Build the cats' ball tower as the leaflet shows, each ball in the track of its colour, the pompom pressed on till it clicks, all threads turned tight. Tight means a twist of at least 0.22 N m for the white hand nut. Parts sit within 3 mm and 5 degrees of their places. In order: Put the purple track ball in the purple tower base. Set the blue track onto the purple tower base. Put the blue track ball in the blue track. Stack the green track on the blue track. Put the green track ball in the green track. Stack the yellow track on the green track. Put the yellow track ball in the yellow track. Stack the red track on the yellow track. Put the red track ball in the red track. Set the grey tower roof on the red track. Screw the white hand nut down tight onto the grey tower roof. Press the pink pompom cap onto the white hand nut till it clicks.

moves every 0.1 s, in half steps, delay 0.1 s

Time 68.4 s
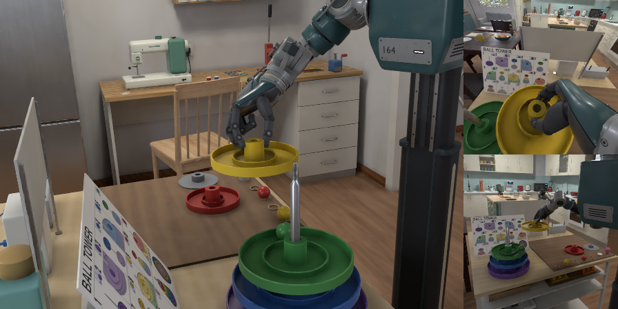C519 R506577504504586449400500492032t515521625i524568625m506567625r490543556l478542551e515575602

R529422421499480501500
R533434413501482501500
R539454406501482501500
R545474403499482501500e506478411
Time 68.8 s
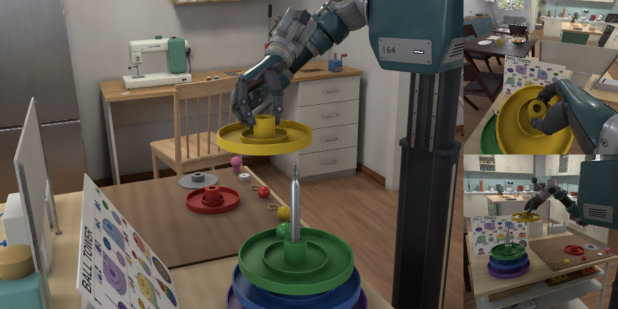C519 R512560485511586450402500478032t515521625i524568625m506567625r490543556l478542551e511569574

R544494407497484500500e512486427
R538506416499488501500e515492438
R532512432500492500500e517496451
R524512446
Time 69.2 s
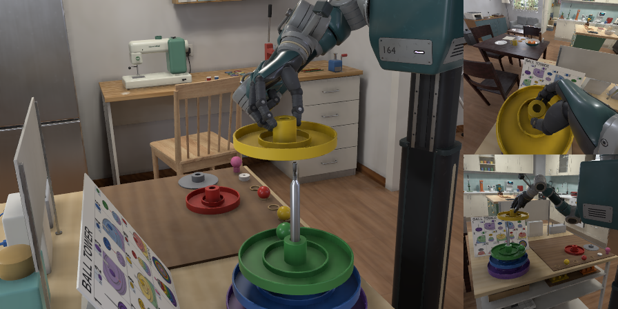C519 R520560466516586452405500468032t515521625i524568625m506567625r490543556l478542551e514566560

R513506471497498500500
R507502490
hold
hold
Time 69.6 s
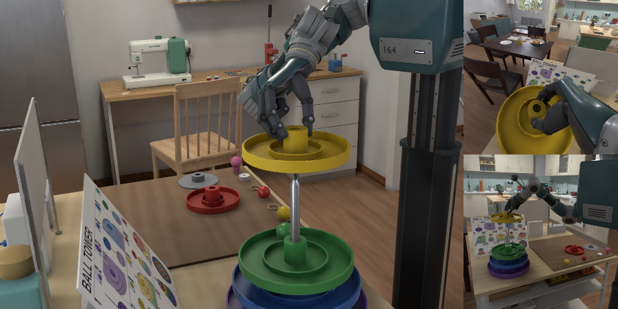C519 R522561461517586451406500466032t515521625i524568625m506567625r490543556l478542551e515566558

R503500500
R501508501
R500516503
R500520503
